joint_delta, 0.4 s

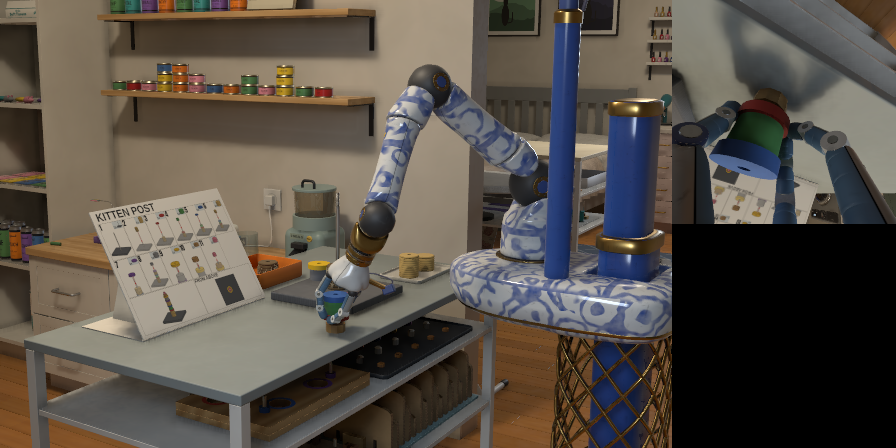R joints -46 43 23 113 -78 40 42, 360 384 44, 47 1 -88, 3 100 2, 39, tips 0 -60 149, 9 6 147, -9 7 147. Torso joints 510. Base. Camera -749 2000 620, 55 -81 -19, -83 -56 0

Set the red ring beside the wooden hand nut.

R493514491498483494518485t500505500i499497499m501496499 B500500500
